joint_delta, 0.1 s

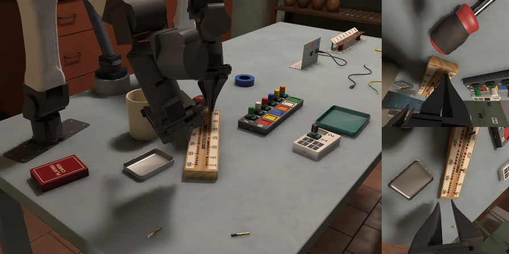R joints -8 7 109 50 76 35, 388 -279 80, 27 21 -94, 61 72 34, 26. L joints 51 23 99 31 89 -1, 334 -41 34, 28 -37 -89, 79 61 0, 3. Camera 720 -833 441, -43 77 -46, 87 49 0

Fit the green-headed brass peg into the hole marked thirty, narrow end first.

R469549441537557605500 L500499503497500500497
